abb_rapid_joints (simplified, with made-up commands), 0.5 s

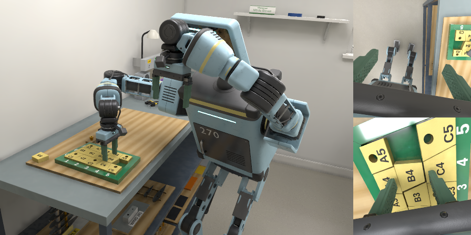R joints -46 108 73 122 -87 85 128, 419 -345 903, -1 0 -100, 98 21 -1, 55. L joints 150 1 -73 69 -65 115 -102, 431 -35 1225, 1 0 -100, 0 -100 0, 110. Torso joints 380. Base. Camera 1132 492 1513, -76 -54 -37, -60 80 6
T_ROB_R: MoveAbsJ [-46.0,108.3,72.7,122.0,-87.2,85.0,127.6], v10, fine, tool0;
T_ROB_R: g_MoveTo 54.7;
T_ROB_L: MoveAbsJ [150.3,0.7,-73.3,68.8,-64.6,115.0,-101.6], v10, fine, tool0;
T_ROB_L: g_MoveTo 110.0;
Set_torso [380.3];
Set_base [0.0,0.0,0.0];

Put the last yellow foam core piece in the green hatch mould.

T_ROB_R: MoveAbsJ [-44.0,107.6,72.5,107.2,-85.1,87.5,114.1], v200, fine, tool0;
T_ROB_R: g_MoveTo 61.7;
T_ROB_L: MoveAbsJ [150.3,0.7,-73.3,68.7,-64.7,115.1,-101.7], v10, fine, tool0;
Set_base [0.0,0.2,0.0];
